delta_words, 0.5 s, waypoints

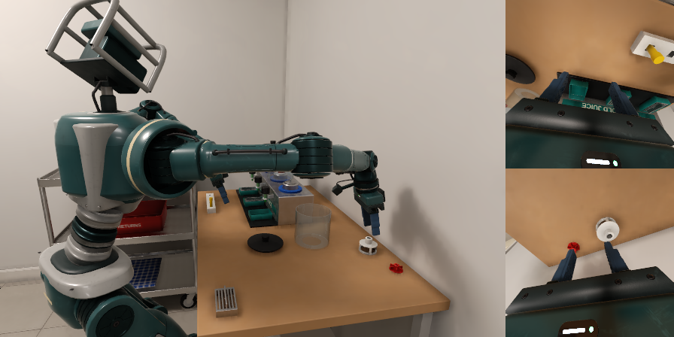R 364 394 817, 21 98 0, -2 0 100, 53. L -111 403 1104, 33 94 6, -18 0 98, 76. Base. Camera 504, 0 25 97, 100 0 0

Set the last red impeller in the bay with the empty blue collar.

R right 61 down 48 near 59 ccw 5 tipright 2 L right 0 B500500500
